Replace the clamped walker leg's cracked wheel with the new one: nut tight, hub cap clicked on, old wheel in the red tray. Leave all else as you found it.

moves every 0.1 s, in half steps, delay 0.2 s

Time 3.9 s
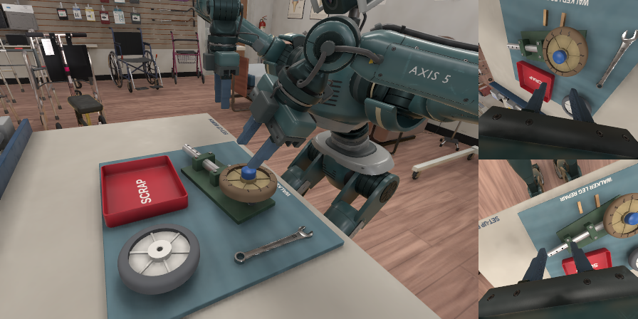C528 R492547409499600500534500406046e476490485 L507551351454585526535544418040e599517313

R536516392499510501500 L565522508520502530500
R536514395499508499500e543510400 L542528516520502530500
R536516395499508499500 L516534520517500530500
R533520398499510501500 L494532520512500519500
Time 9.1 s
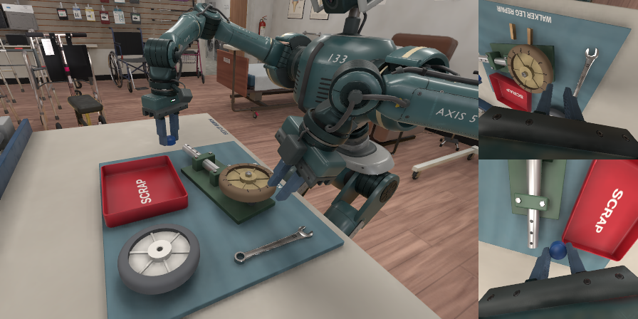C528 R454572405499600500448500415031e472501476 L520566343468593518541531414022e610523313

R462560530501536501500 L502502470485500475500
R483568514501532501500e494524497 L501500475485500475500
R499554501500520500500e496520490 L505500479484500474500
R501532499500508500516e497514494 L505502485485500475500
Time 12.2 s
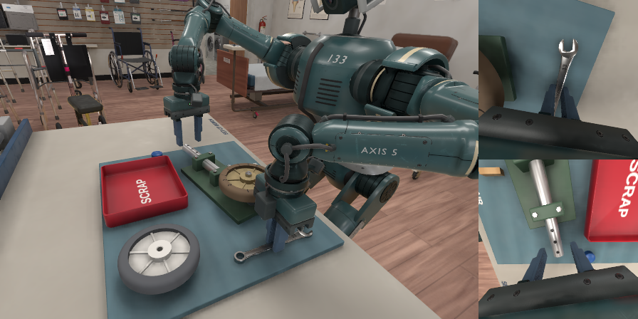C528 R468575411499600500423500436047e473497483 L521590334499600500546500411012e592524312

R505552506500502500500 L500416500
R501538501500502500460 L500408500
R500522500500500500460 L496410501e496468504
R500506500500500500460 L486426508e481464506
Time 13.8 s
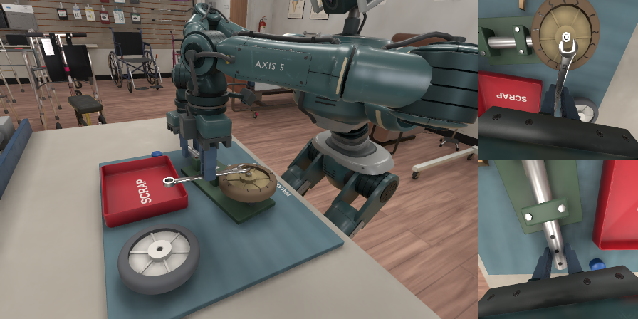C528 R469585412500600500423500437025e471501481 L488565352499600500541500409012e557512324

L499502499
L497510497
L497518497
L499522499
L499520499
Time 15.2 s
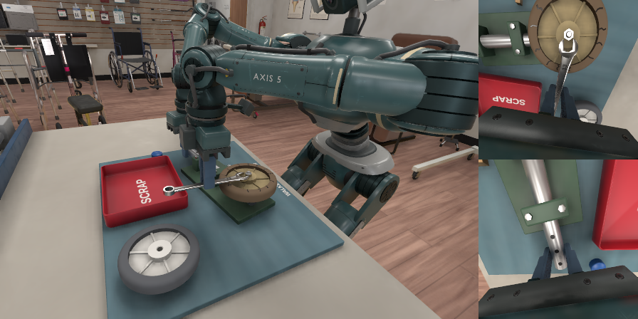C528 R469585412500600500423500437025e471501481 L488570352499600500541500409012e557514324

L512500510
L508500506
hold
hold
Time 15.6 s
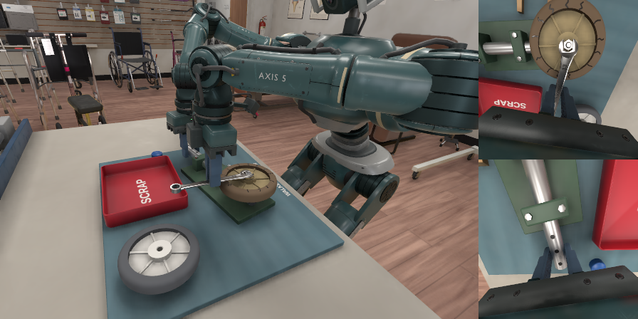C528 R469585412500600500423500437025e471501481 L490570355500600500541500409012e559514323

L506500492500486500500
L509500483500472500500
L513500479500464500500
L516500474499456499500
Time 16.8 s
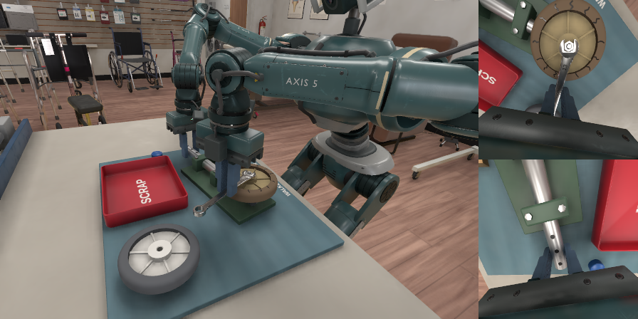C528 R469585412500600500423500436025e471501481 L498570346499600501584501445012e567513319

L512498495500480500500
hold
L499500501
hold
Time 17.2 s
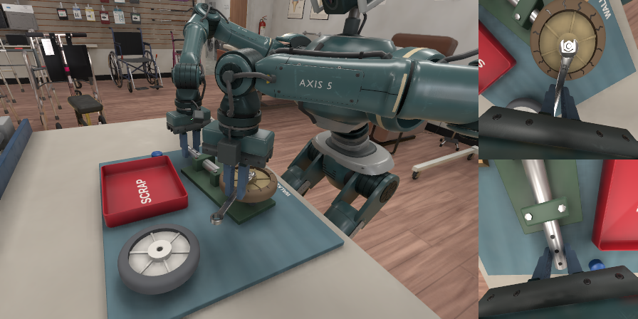C528 R469585412500600500423500436025e471501481 L501570345500600500593500462012e571513318

L499500499
L496500484
L495496469
L495480469
R500500503500500500517 L502466479499502501500
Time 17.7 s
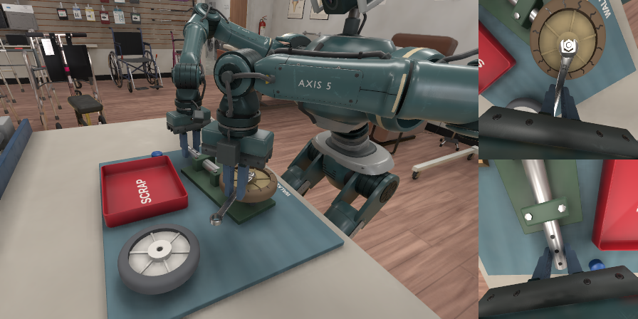C528 R469585412500600500423500436025e471501481 L501570344500600500592500462012e571513318

L527472485499526501500
L553486486500552500500e554498485
L569494483500566500500e564502484
L570496484500568500500
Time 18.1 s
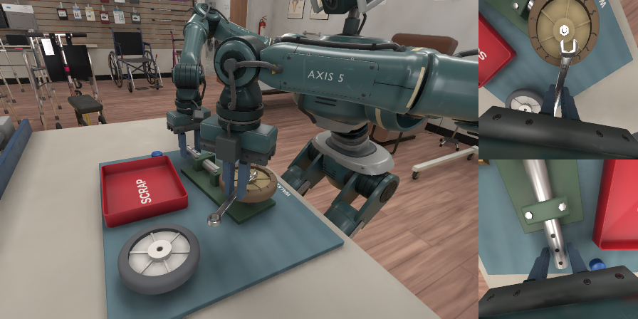C528 R469585413500600500423499436039e471501482 L503565339499600500589501455012e575513317

L563504485501564499500
R500496500 L554518488500554497500
R500472497 L534550493499532499500
R502442496500500500481 L514582498500512500500
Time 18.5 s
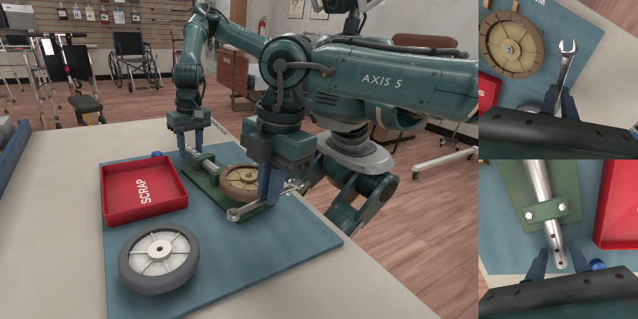C528 R469585412500600500423499436042e471501482 L517564335499600500559501419012e589515313

R508422485 L503598500
R518418472500504500500 L500594500e496522498
R538438450500516500500e526464457 L500570500
R555464433500530500500e529468432 L499542501
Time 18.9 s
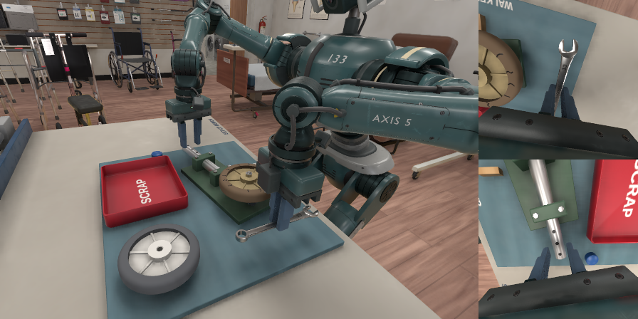C528 R470575411499600500423499437028e472497483 L521579334500600500546500411012e593521312

R564482422500538500500 L500520500
R565488420500540500500
R564488422500540500500
R562488423500540500500
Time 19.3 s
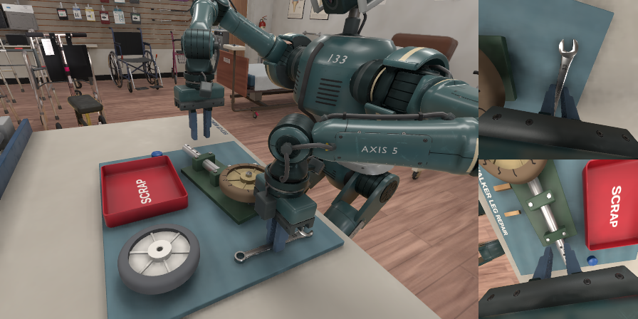C528 R480565398499600500412499452023e478491471 L521590334499600500546500411012e592523312

R553490434500540500500
R538494450499538501500 L500500500500500500510
R522496474497524500500
hold
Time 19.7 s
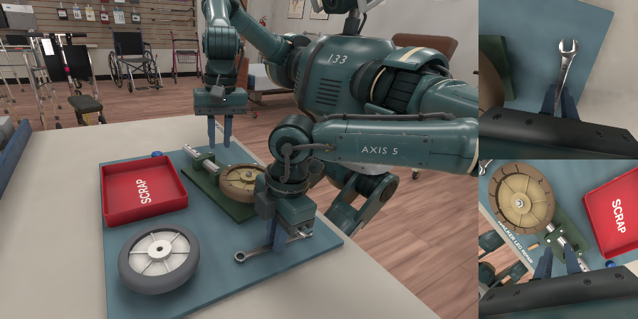C528 R493563383499600501402499480023e486489455 L521590334499600500547500411012e592523312

R500500500
hold
hold
hold
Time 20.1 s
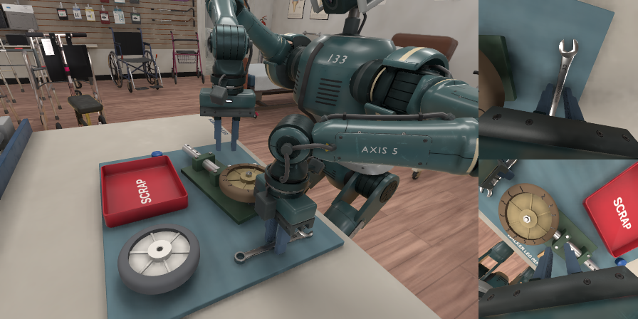C528 R496563379499600500400499490023e489489452 L521590334499600500546500411022e592523312

R508500488500528500500 L500470497
R518500475500556500500e531488471 L502438493
R525500471500570500500 L508414485
R527500470500572500500 L515406472
R525500468500574500500 L524414453
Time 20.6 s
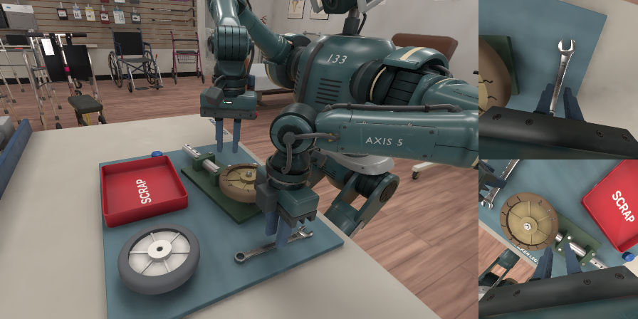C528 R497563377499600500400499510023e491488449 L521584334499600500547500411022e593521312

R525500468500574500500e527506470 L532432437
R525500468500576500500e515516472 L533454436
R525500468500576500500e514518474 L529474446
R522500471500570500500e512518475 L517490468
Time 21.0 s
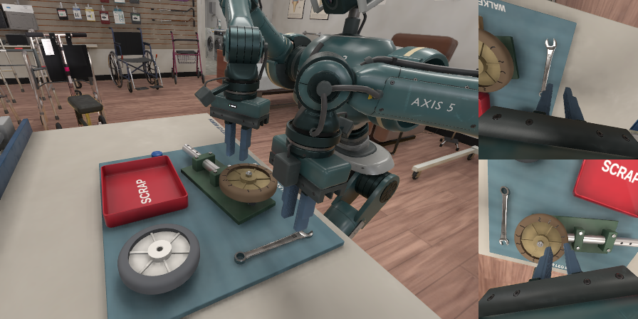C528 R503563370499600500420499560023e498487442 L526566325499600500547501412022e600518313

R521500475500560500500e511516479
R512500486500536500500e506510489 L499500499
hold
R500500500500502500500
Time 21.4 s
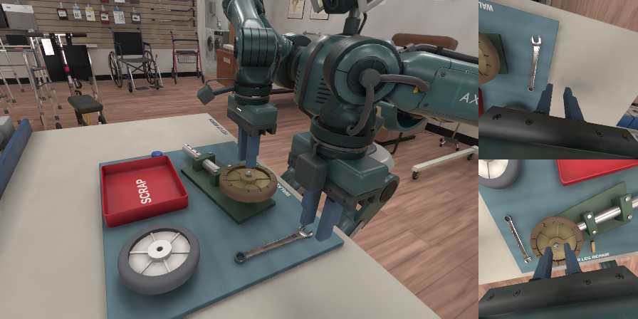C528 R508563364499600500459499591023e501491437 L530563317499600500546501411022e605518313

hold
R500504500
R501518501
R503532503
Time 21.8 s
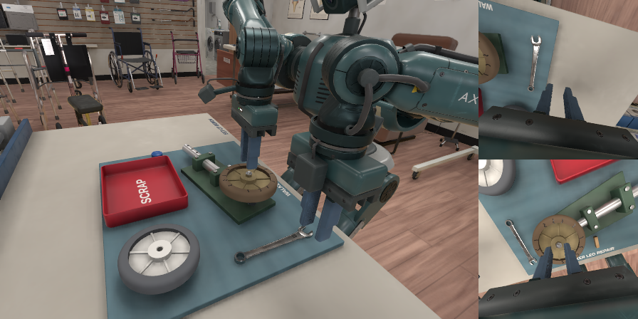C528 R508563364499600500464500593023e501492437 L530563317499600500547500411022e605518313

R503534503e485522498
R501526501e483522499
R500516500
hold
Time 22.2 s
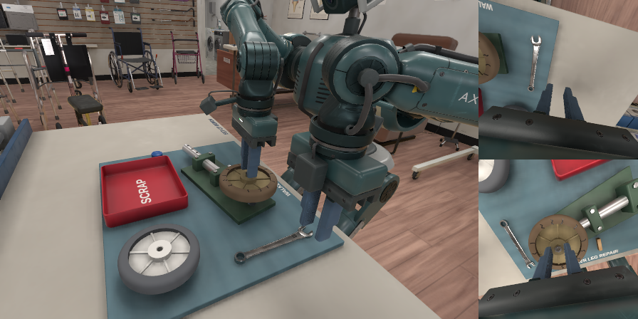C528 R509569364499600500464499593023e500494436 L530563317499600500547500411022e605518313

hold
R500498500500498500477
hold
hold
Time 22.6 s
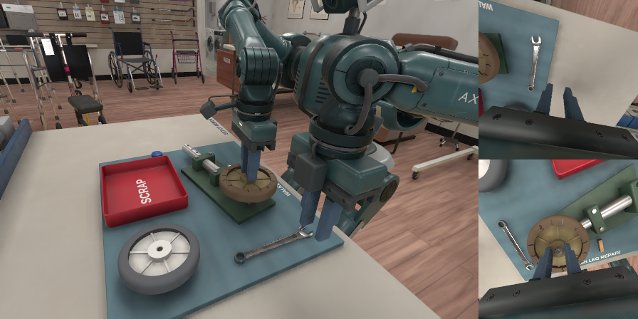C528 R509570364499600500464500593023e499496436 L530563317499600500547500411022e605518313

hold
hold
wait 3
R500500500500456500500
R500500500500412500500
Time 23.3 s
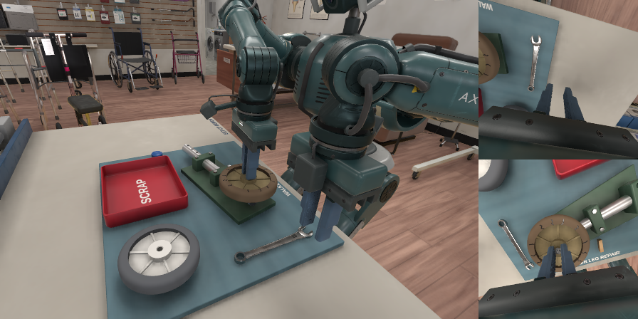C528 R509570364499600500463500593012e499496436 L530563317499600500547500411022e605518313

R499500501500392500500
R499500501500390500500
R499500501500388500500
R499500501500388500500
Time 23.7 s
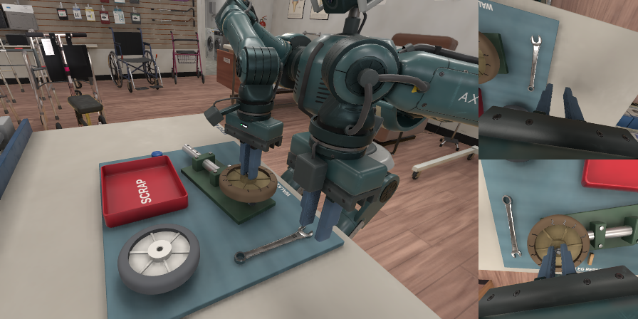C528 R509570364499600500423499563012e496499436 L530563317499600500547500411022e605518313

R499500501500390500500
R499500501500390500500
R499500501500388500500
R499502501500388500500
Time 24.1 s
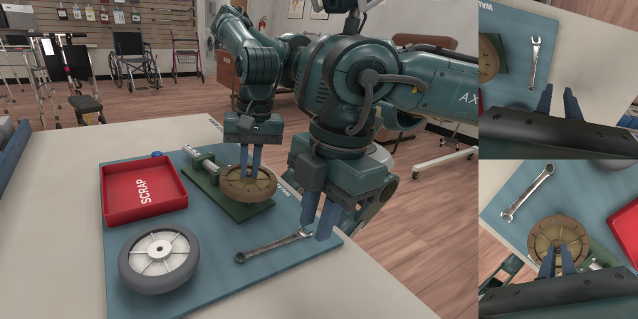C528 R509570364499600500401499487012e493503437 L530563317499600500547500411022e605518313

R499502501501390501500e496512501
R499502501501390501500
R499502501500390500500
R499502501500388500500
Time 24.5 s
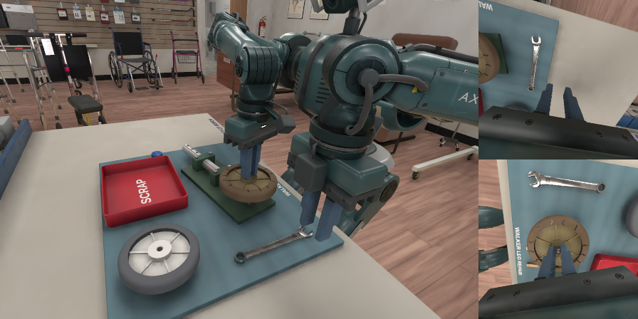C528 R509570364499600500441499419012e491507437 L530563317499600500547500411022e605518313

R499502501501388501500
R499502501501390501500
R499502501500390500500
R499502501500388500500
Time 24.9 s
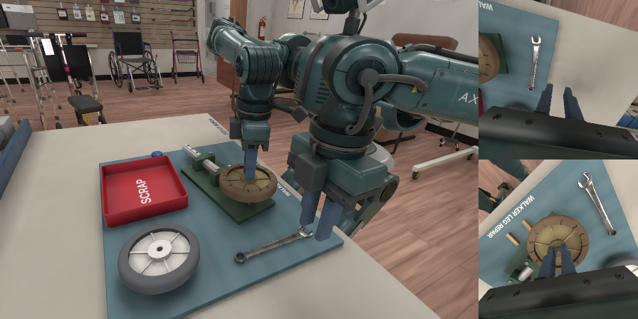C528 R509570364499600499508499400012e490510437 L530563317499600500547500411022e605519313

R499502501501388501500
R499502501501396501500
R499502501501434501500
R499502501501474501500
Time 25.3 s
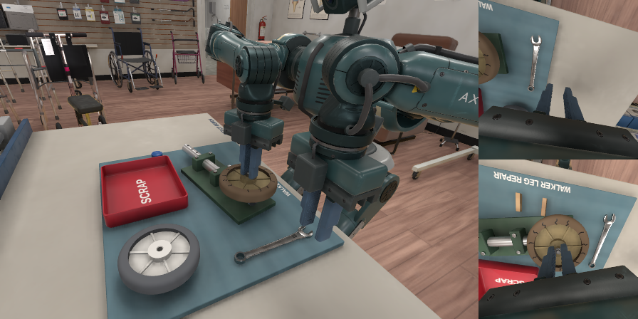C528 R509569364500600499583500445012e489513437 L530563317499600500547500411022e605518313

hold
hold
R499502501501502501510
hold
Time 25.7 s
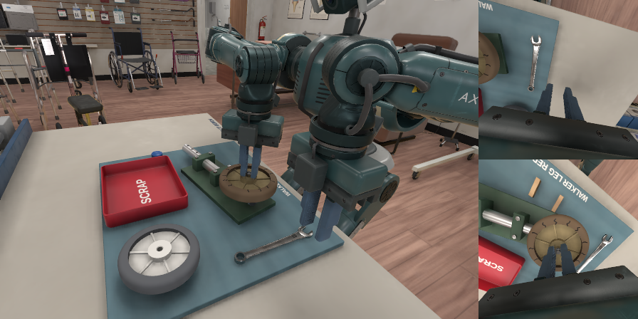C528 R509569364500600499596500472012e489514437 L530563317499600500547500411022e605519313

hold
hold
R501500499500508500500
R500500500500544500500e503488500
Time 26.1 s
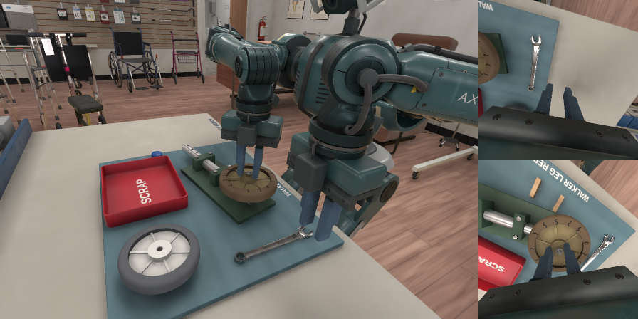C528 R508570364499600500596501472022e489514437 L530563317499600500547500411022e605519313

R500500500500584500500
R500498500500606500500
R500500500500612500500
R500500500500612500500
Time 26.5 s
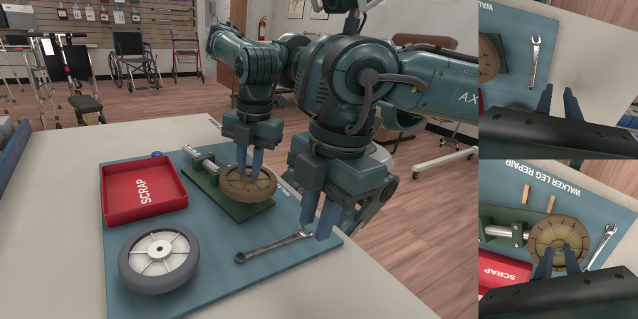C528 R509570364499600500583501444022e490512437 L530563317499600500547500411022e605518313

R500500500499610501500
R500500500499610501500
R500500500500610500500e507482502
R500498500499610499500
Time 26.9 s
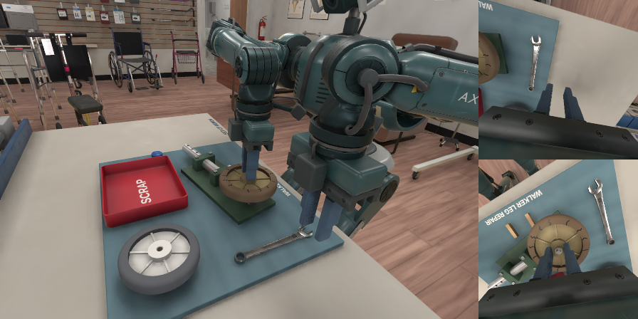C528 R509570364499600500516500401022e490510437 L530563317499600500547500411022e605518313

R499498499500610500500
R500500500500612500500
R501500499500612500500
R501500499500610500500
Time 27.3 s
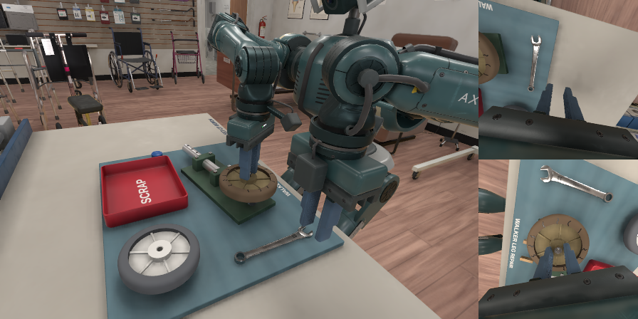C528 R508570364499600500441500420022e491507437 L530563317499600500547500412022e605519313

R500500500500610500500
R500500500500610500500e511476500
R500500500499610501500
R500500500499610501500
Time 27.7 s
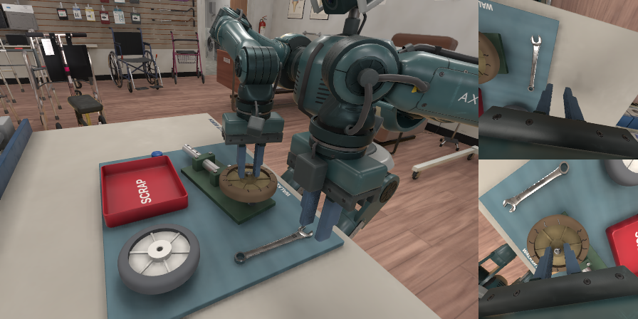C528 R509570364499600500401500488022e493504437 L530563317499600500547500411022e605519313

R500500500500612500500
R500500500500610500500
R500498500500610500500
R500500500500610500500
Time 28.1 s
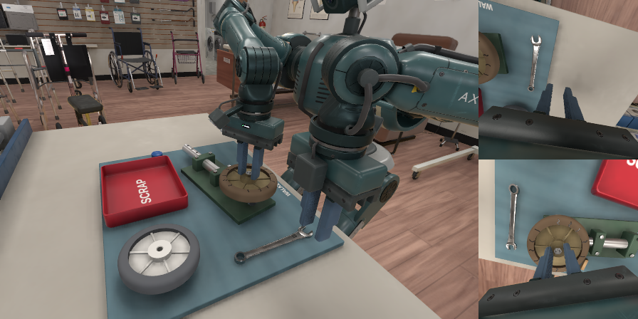C528 R509570364499600500422500563022e496499436 L530563317499600500547500411022e605518313

R500500500500610500500e511488498
R500500500500610500500
R500500500500610500500e501498501
R500500500500610500500
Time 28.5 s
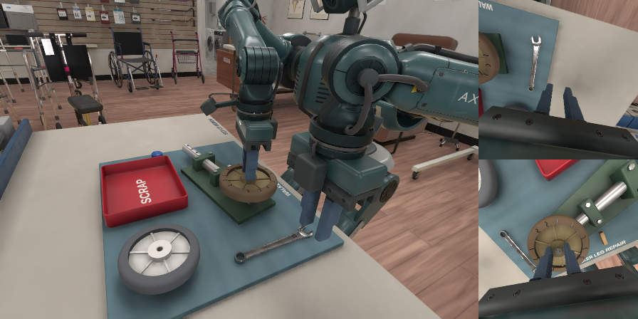C528 R509570364499600500481500598022e499496436 L530563317499600500547500411022e605518313

R500500500499604499500
R500498500500566500500
R500500500500524500500
R500500500500504500500
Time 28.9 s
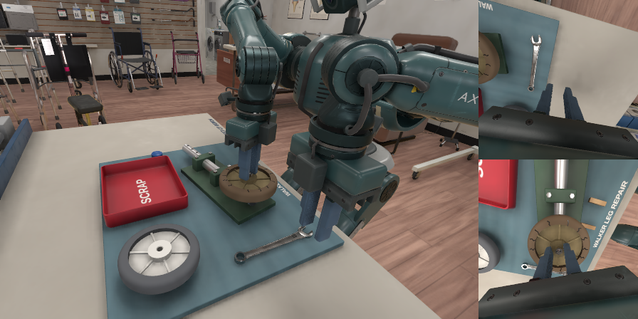C528 R508570364499600500565501576022e500494436 L530563317499600500547500411022e605518313

R500500500500500500478
hold
hold
hold
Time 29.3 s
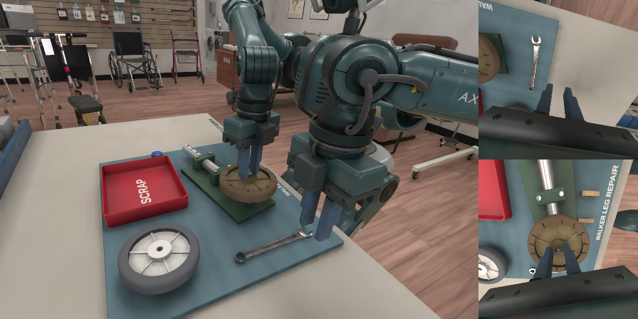C528 R509570364499600500573501569021e501493436 L530563317499600500547500411022e605518313

R500500500500492500500
R500500500500456500500
R500500500500416500500
R500500500500394500500
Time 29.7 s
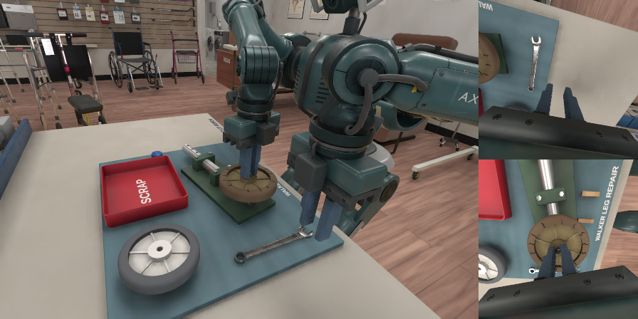C528 R509570364499600500571500570012e501493436 L530563317499600500547500411022e605518313

R500500500500390500500
R500500500500390500500
R500502500500390500500
R500502500500388500500
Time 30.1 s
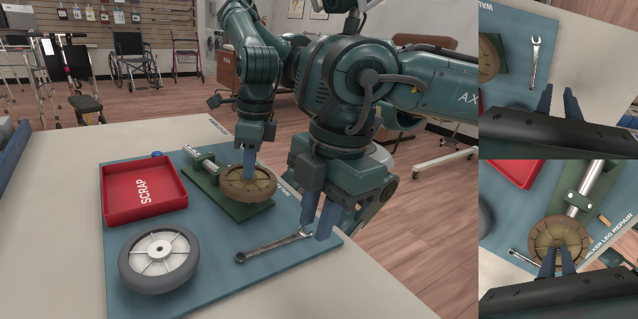C528 R509570364499600500510500599012e497497436 L530563317499600500547500411022e605518313

R499502501500388500500
R499502501500390500500
R499502501500390500500
R499502501500390500500
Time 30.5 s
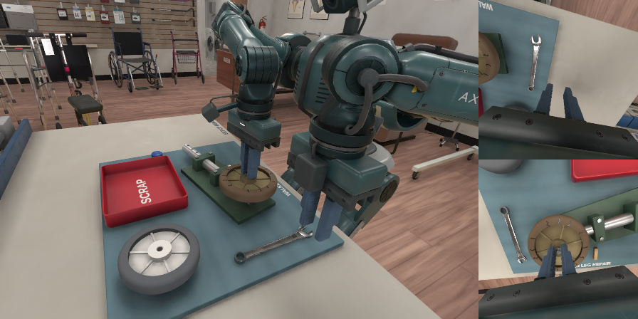C528 R509569364499600500435500576012e494502437 L530563317499600500547500411022e605518313

R499502501500390500500
R499502501501390501500
R499502501501390501500
R499502501500390500500
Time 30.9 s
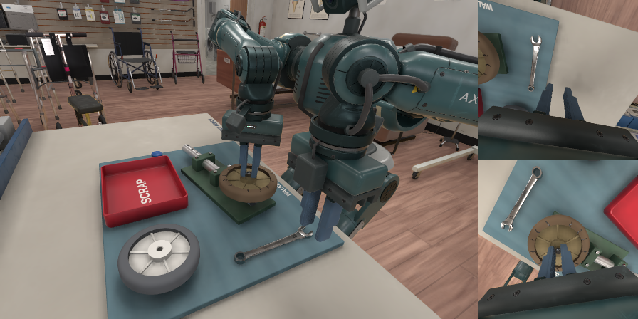C528 R509569364499600500400499506012e492506437 L530563317499600500547500411022e605518313

R499502501500390500500
R499502501500390500500
R499502501500390500500
R499502501501390501500
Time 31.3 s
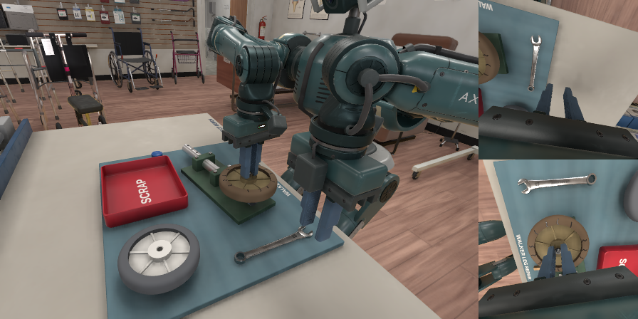C528 R509569364499600500427499432012e490509437 L530563317499600500547500411022e605518313

R499502501501390501500
R499502501500390500500
R499502501500390500500
R499502501501390501500
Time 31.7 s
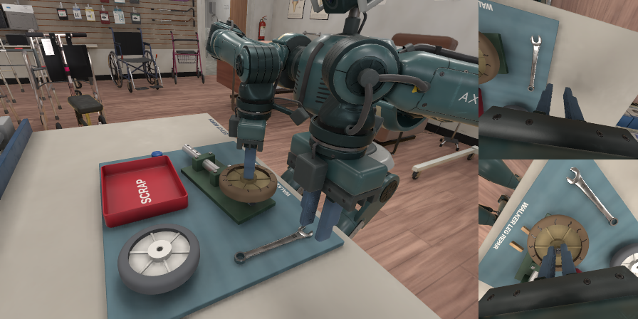C528 R509569364499600500498500400012e489512437 L530563317499600500547500411022e605518313

R499502501501390501500
R499502501500388500500
R499502501500396500500
R499502501501434501500
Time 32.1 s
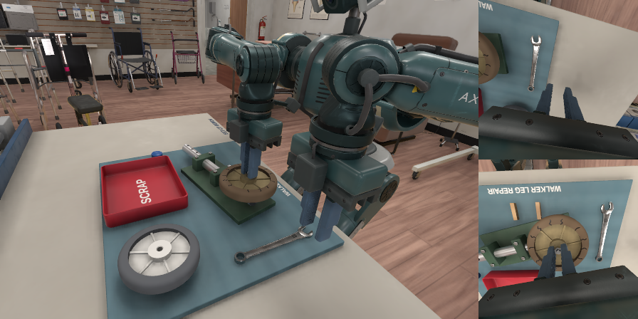C528 R509569364499600500570500429012e489515437 L530563317499600500547500411022e605518313

R499502501501474501500
hold
hold
R499502501500502500510
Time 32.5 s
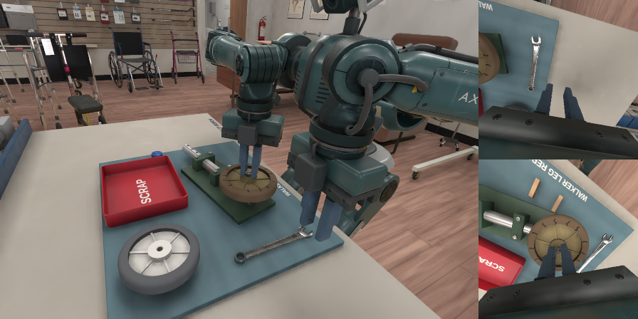C528 R509569364499600500596501472012e489516437 L530563317499600500547500411022e605518313

hold
hold
hold
R501500499500508500500
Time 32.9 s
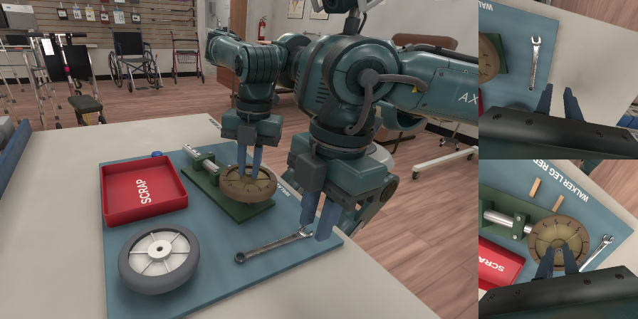C528 R508569364499600499596500472022e488516437 L530563317499600500547500411022e605518313

R500500500500544500500e503488500
R500500500500584500500
R500500500500606500500
R501500499500612500500
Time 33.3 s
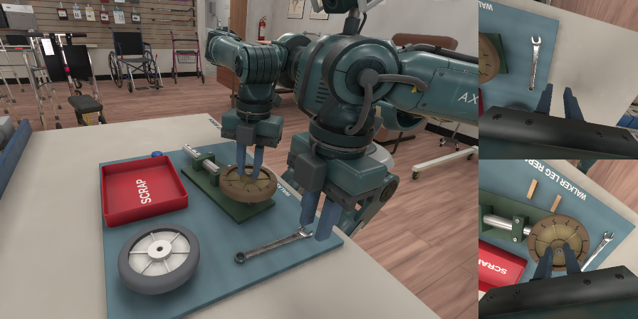C528 R508569364499600500591500460022e489515437 L530563317499600500547500411022e605518313

R500500500500610500500
R500500500500610500500
R500500500500610500500
R500500500500610500500
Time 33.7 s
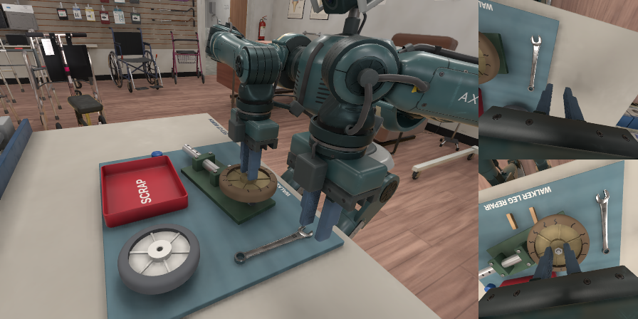C528 R509570364499600500536500407022e489513437 L530563317499600500547500411022e605518313

R500500500500610500500
R500498500500612500500
R500498500500612500500e507478502
R500500500500610500500
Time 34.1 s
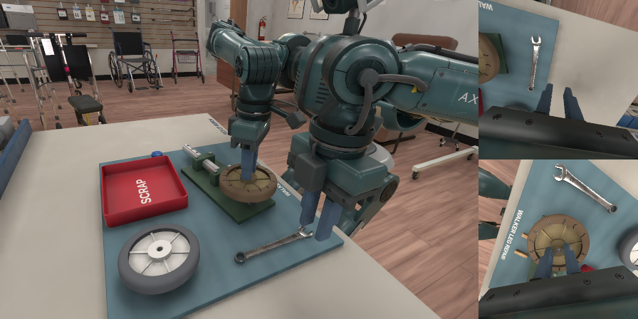C528 R509570364499600500458500409022e490511437 L530563317499600500547500411022e605518313

R500500500499610501500
R500500500499610501500
R500500500500610500500
R500500500500610500500
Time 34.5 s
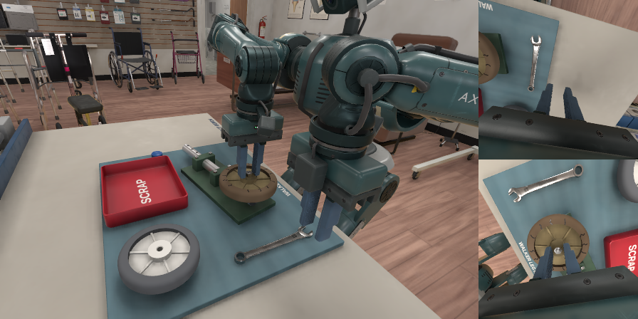C528 R509569364499600500405499468022e491507437 L530563317499600500547500411022e605519313

R500500500500610500500
R500500500500610500500
R501500499500612500500
R501498499500610500500
